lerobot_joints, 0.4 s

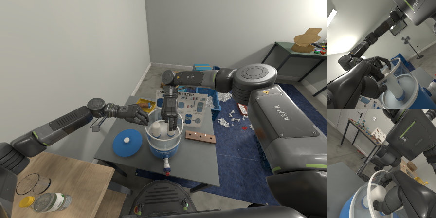R joints 96 15 -113 69 -38 99 54, 399 -71 235, -21 3 -98, -97 11 21, 45, tips 16 16 124, 24 75 126, 7 77 125, -11 43 55, -22 42 51. L joints 57 49 -68 97 143 -52 -85, 407 63 246, -7 -64 -77, 8 76 -64, 1, tips 15 -37 124, 24 -54 125, 6 -53 125, -10 -43 56, -22 -42 51. Torso joints 276. Base. Head -4 46. Camera 100 -4 699, 65 -5 -76, -7 -100 0
{"right_j1.pos": 96.3, "right_j2.pos": 14.5, "right_j3.pos": -112.8, "right_j4.pos": 68.8, "right_j5.pos": -38.0, "right_j6.pos": 99.0, "right_j7.pos": 54.3, "right_grip.pos": 47, "right_thumb_x.pos": 16.3, "right_thumb_y.pos": 16.2, "right_thumb_z.pos": 124.4, "right_index_x.pos": 24.0, "right_index_y.pos": 75.1, "right_index_z.pos": 125.6, "right_middle_x.pos": 6.5, "right_middle_y.pos": 76.8, "right_middle_z.pos": 125.4, "right_ring_x.pos": -10.6, "right_ring_y.pos": 42.8, "right_ring_z.pos": 55.5, "right_little_x.pos": -22.3, "right_little_y.pos": 42.2, "right_little_z.pos": 50.8, "left_j1.pos": 56.8, "left_j2.pos": 49.4, "left_j3.pos": -68.5, "left_j4.pos": 96.9, "left_j5.pos": 143.0, "left_j6.pos": -52.4, "left_j7.pos": -85.1, "left_grip.pos": 2, "left_thumb_x.pos": 15.0, "left_thumb_y.pos": -36.8, "left_thumb_z.pos": 124.3, "left_index_x.pos": 23.7, "left_index_y.pos": -53.8, "left_index_z.pos": 125.3, "left_middle_x.pos": 6.2, "left_middle_y.pos": -52.7, "left_middle_z.pos": 124.7, "left_ring_x.pos": -10.0, "left_ring_y.pos": -43.2, "left_ring_z.pos": 55.6, "left_little_x.pos": -22.0, "left_little_y.pos": -41.5, "left_little_z.pos": 50.7, "t1.pos": 275.6, "forward.pos": 0.0, "left.pos": 0.0, "turn_left.pos": 0.0, "pan.pos": -4.0, "tilt.pos": 45.8}

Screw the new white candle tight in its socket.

{"right_j1.pos": 98.2, "right_j2.pos": 1.4, "right_j3.pos": -115.7, "right_j4.pos": 69.1, "right_j5.pos": -56.4, "right_j6.pos": 113.4, "right_j7.pos": 23.7, "right_grip.pos": 48, "right_thumb_x.pos": 15.3, "right_thumb_y.pos": 16.8, "right_thumb_z.pos": 124.4, "right_index_x.pos": 24.0, "right_index_y.pos": 76.7, "right_index_z.pos": 125.6, "right_middle_x.pos": 6.5, "right_middle_y.pos": 77.1, "right_middle_z.pos": 125.4, "right_ring_x.pos": -10.5, "right_ring_y.pos": 41.1, "right_ring_z.pos": 62.3, "right_little_x.pos": -21.4, "right_little_y.pos": 39.7, "right_little_z.pos": 56.5, "left_j1.pos": 56.4, "left_j2.pos": 49.2, "left_j3.pos": -68.3, "left_j4.pos": 96.6, "left_j5.pos": 143.3, "left_j6.pos": -52.5, "left_j7.pos": -85.7, "left_grip.pos": 0, "left_thumb_x.pos": 17.6, "left_thumb_y.pos": -52.7, "left_thumb_z.pos": 119.0, "left_index_x.pos": 22.0, "left_index_y.pos": -45.5, "left_index_z.pos": 121.7, "left_middle_x.pos": 5.2, "left_middle_y.pos": -46.6, "left_middle_z.pos": 121.8, "left_ring_x.pos": -10.2, "left_ring_y.pos": -43.5, "left_ring_z.pos": 55.5, "left_little_x.pos": -21.7, "left_little_y.pos": -41.5, "left_little_z.pos": 50.6, "t1.pos": 276.9, "forward.pos": 0.0, "left.pos": 0.0, "turn_left.pos": 0.0, "pan.pos": -4.0, "tilt.pos": 45.8}
